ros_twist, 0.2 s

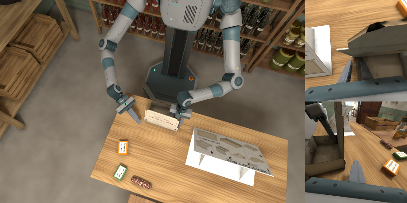R 724 -111 57, 43 73 -53, 86 -51 0, 0. L 680 128 49, 31 0 -95, -3 -100 -1, 30. Base. Camera 1125 65 1305, -41 -9 -91, -26 97 2

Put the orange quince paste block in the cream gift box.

right_twist: {linear: {x: 0.031, y: -0.116, z: 0.111}, angular: {x: -0.11, y: 0.14, z: -0.36}}
right_gripper: {position: 0.000}
left_twist: {linear: {x: -0.119, y: 0.003, z: 0.164}, angular: {x: 0.00, y: 0.00, z: -0.03}}
left_gripper: {position: 0.030}
cmd_vel: {linear: {x: 0.000, y: 0.000}, angular: {z: 0.00}}
